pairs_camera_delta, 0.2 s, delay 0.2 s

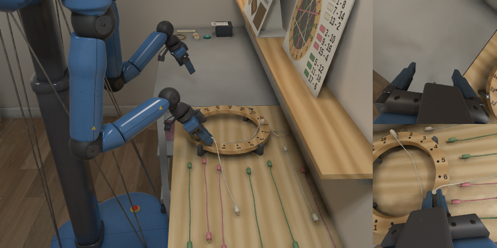R 81 54 1324, 63 64 45, 7 53 -84, 13. L 1 -272 1704, 42 61 67, 47 48 -74, 94. Base. Camera 1578, -2 -85 -53

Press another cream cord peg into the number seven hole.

R: position x=+0 y=+0 z=+0 grip=+15 | L: position x=+0 y=+0 z=+0 | base forward=+0 left=+0 turn_left=+0.0
